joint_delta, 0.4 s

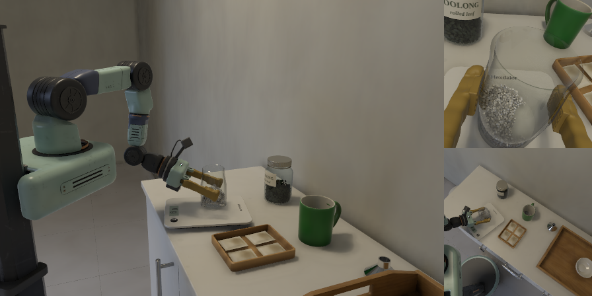R joints 7 74 117 -118 73 11, 331 -223 76, 28 -88 -37, -95 -30 0, 67. Torso joints 793. Camera -474 -594 439, 88 38 -27, 40 -92 1

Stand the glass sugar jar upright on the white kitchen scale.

R500509493499501502492
